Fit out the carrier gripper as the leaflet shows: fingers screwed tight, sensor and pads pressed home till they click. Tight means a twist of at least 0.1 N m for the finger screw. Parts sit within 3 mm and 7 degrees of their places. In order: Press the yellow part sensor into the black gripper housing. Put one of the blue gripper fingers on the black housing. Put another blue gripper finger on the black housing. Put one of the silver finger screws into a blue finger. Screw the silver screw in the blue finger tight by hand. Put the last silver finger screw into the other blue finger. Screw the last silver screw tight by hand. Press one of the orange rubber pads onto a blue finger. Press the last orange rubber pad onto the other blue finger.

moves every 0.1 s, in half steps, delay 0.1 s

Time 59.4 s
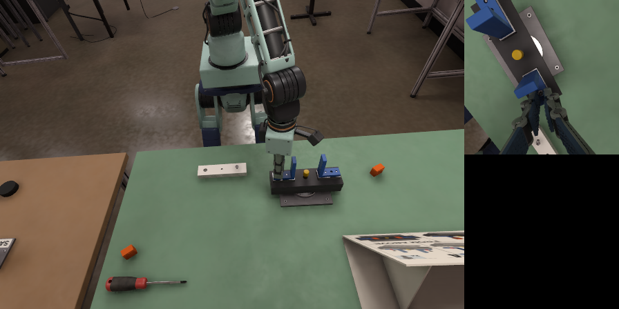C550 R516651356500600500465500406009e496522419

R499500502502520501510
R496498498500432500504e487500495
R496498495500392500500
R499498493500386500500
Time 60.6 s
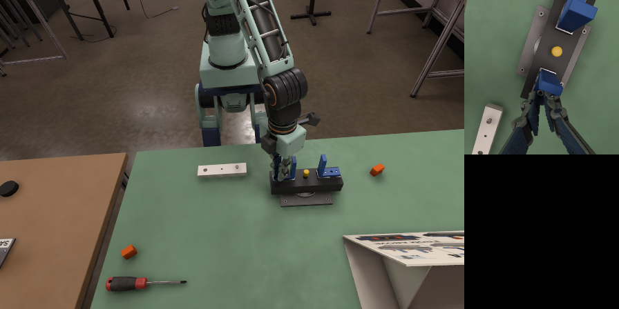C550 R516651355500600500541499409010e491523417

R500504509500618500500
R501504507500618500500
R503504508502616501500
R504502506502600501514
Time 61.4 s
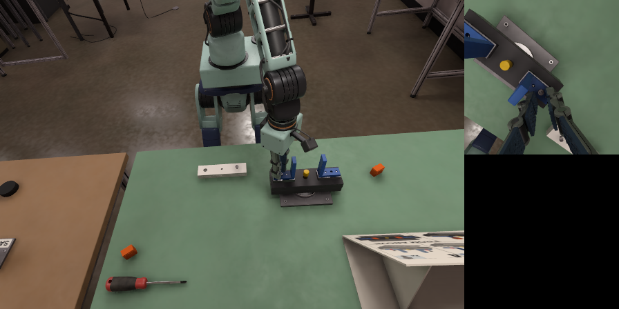C550 R516650356500600500451500413015e498522420

R498500495500384500500
R501502494500384500500
R504504493500386500500
R503504495500402500485
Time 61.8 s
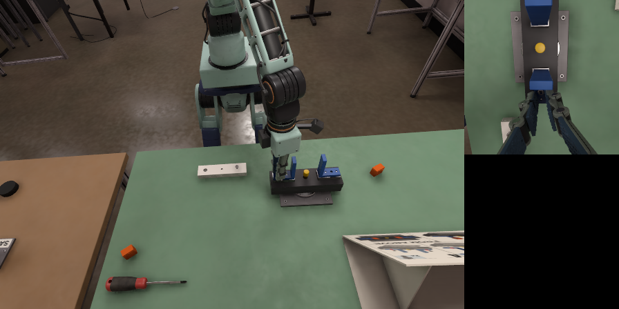C550 R516650355500600500545500411015e489524416

R500504500500482500500
R498504504500568500500
R496504507500608500500
R498504508500616500500
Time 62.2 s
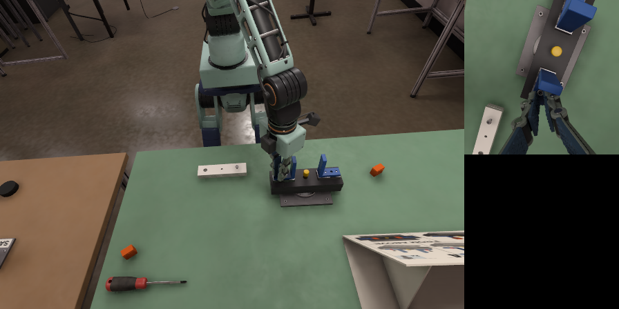C550 R516651355500600500550500413010e489524416

R500504509500618500500e544494515
R501504507502618501500
R503504508502620501500
R504504506500610500500
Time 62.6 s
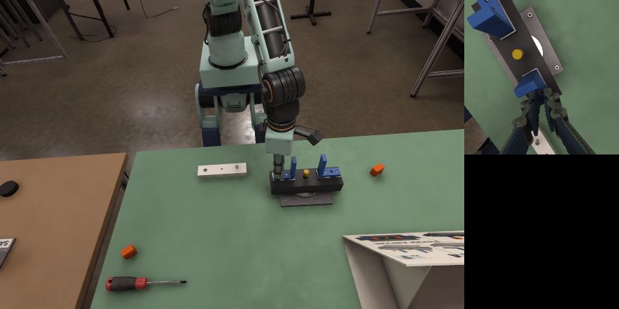C550 R516651356500600500466500406010e497522419

R504504505500570500500
hold
hold
hold
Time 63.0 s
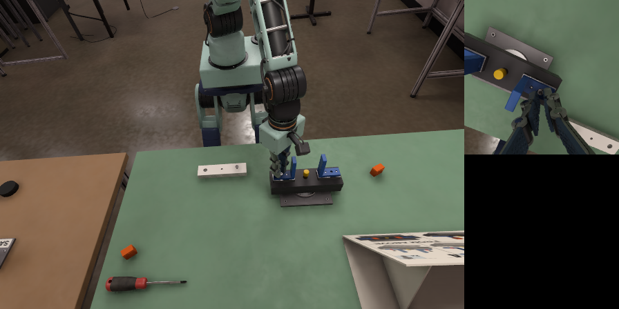C550 R516651357500600500424500435009e502522421

R501504498500504500515
R501504498500504500509
hold
hold
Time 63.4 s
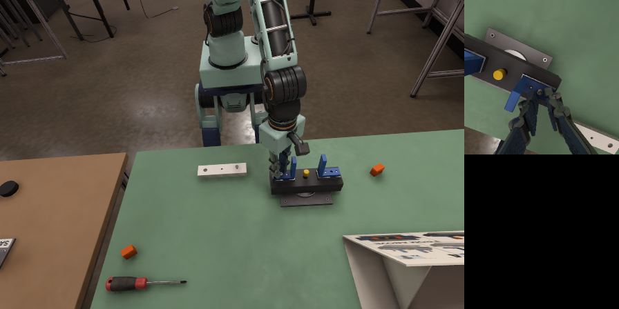C550 R516650357499600500424499435017e502522421

hold
hold
R499502497500452500500
R498500495500404500500
R496502494501386498500
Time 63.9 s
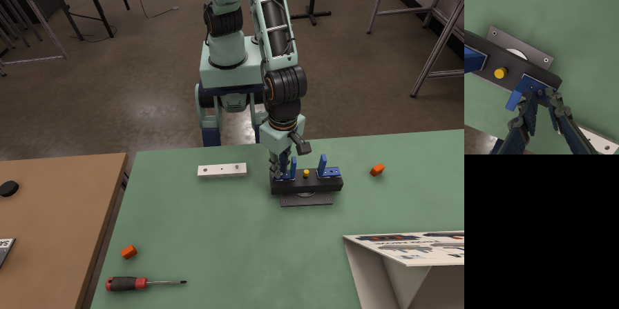C550 R516650357499600500433499425018e500522421

R496504495500392500482
R499504497500434500500
hold
hold
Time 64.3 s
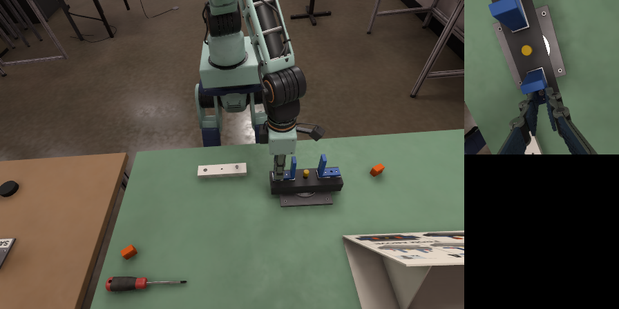C550 R516651355500600499499499400011e494523418

hold
hold
R499502502500508500500
R500504504500548500500
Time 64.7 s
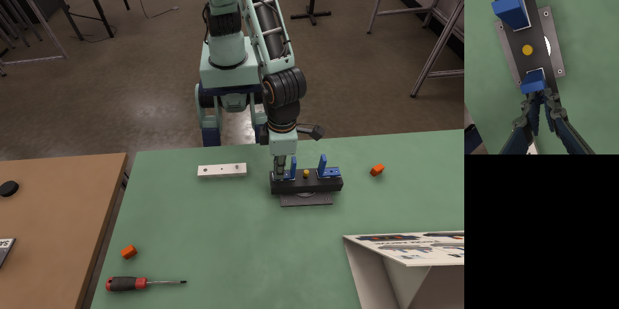C550 R516651355500600500500500400009e494523418

R501504507500594500500
R504504506500616500500
R506504505500612500500
R505504503500570500500
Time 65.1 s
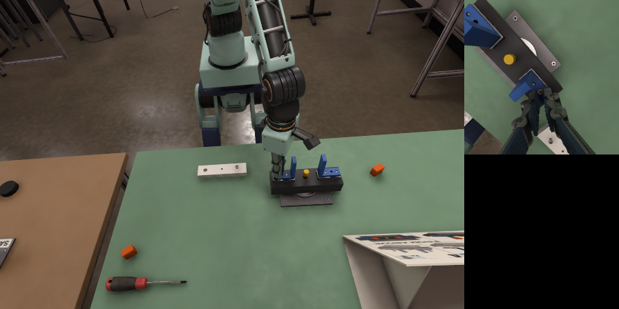C550 R516651357500600500447500415010e498522420

R503504499501526498500
hold
R501504498500504500500
hold
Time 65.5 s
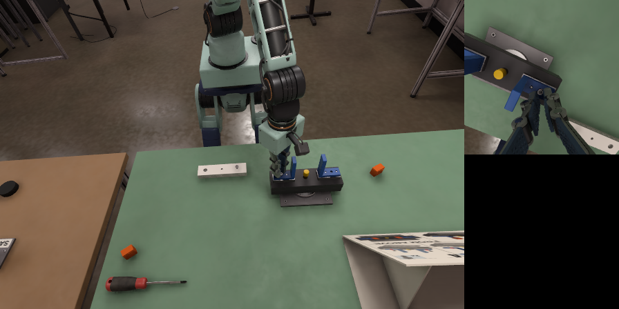C550 R516651357500600500424500435009e501522421

hold
R501504498500502500515
R501504498500502500509
hold
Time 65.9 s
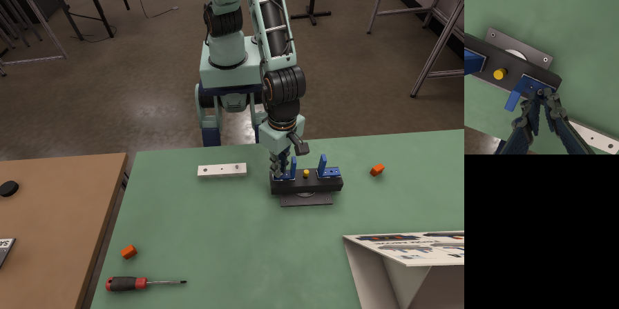C550 R516651357500600500424500435010e501522421

hold
R503504499
hold
hold
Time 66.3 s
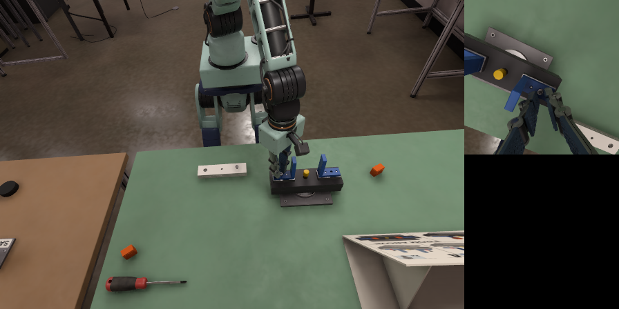C550 R516650357500600500424500435017e501522421

R490470502500498500500
R473442509500492500516
R441470533500480500500
R414524555500466500500e463480524
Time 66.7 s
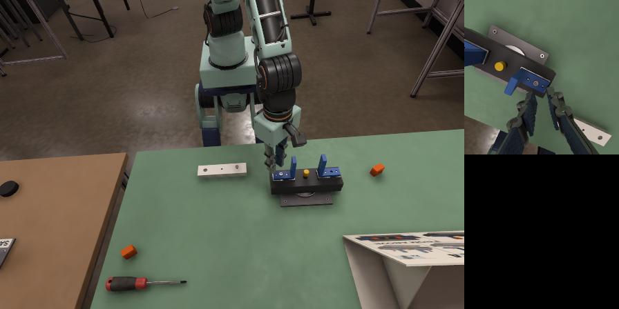C550 R510644360500600500429500429030e496517426

R405556559500460500500
R409562559500458500500
R425554550500458500500
R444540539502460501500
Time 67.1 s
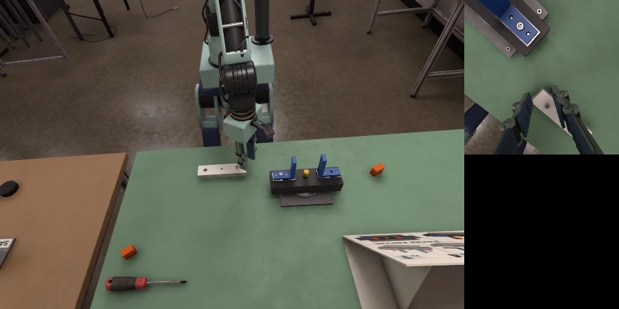C550 R491656373500600499455500411034e487516427

R472520519502476501500
R493506505
hold
R500500500
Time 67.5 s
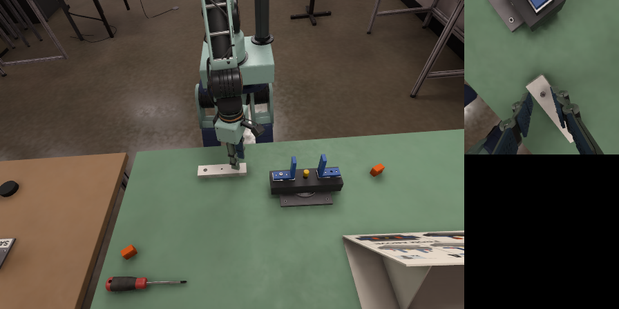C550 R487659375500600500465500406034e485517426

R500504500
R500526500
R498546499
R498534499
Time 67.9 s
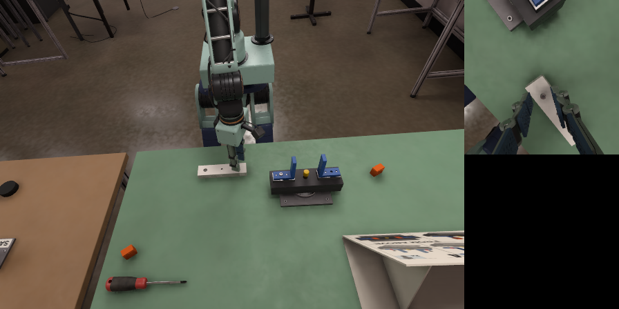C550 R487662375500600500465500406034e485518424

R500510500
hold
R500500500499500502466
hold
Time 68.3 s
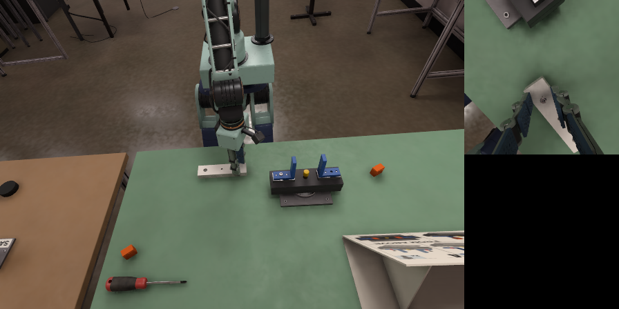C550 R487665375500600500464500407034e485520421

hold
hold
hold
hold
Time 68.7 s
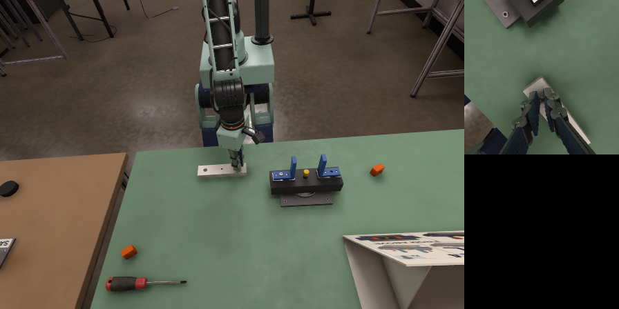C550 R487665375499600500464500407010e485520421

hold
hold
R503464499500494500500
R508426497500486500500
R522400496500480500500
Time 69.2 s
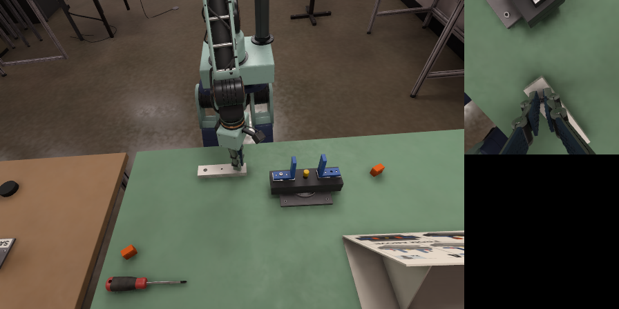C550 R487660375499600500468500405009e485516427

R541398490501476498500
R566408480503474499500
R589424476502472501500
R602442471500474500500
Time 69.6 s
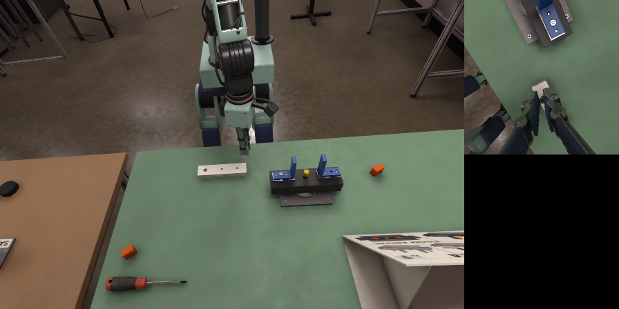C550 R496641373500600500483500402009e486511436

R610452469500474500500
R612456469500474500500
R612460469501474498500
R610460469501474498500
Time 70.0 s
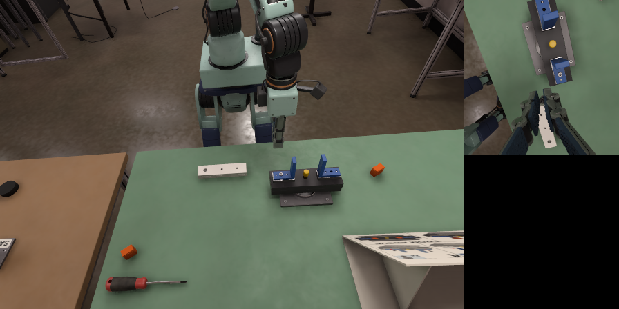C550 R519630366499600500503500400009e492512435

R612464469498474499500
R610486469498474499500
R604516472498474499500
R573564479500474500500e544544453
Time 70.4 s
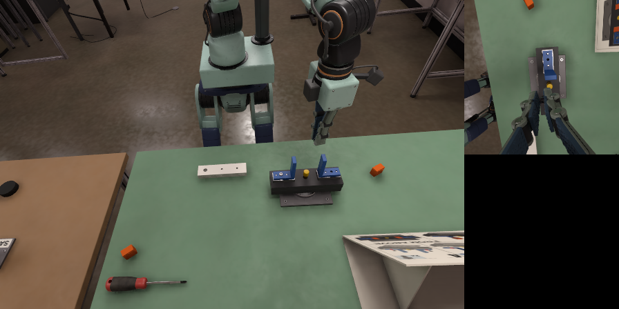C550 R546623358499600500525500403009e503520424

R539596489499474497500e532540458
R514594494499480497500
R501570498498488499500
R497538501498494499500
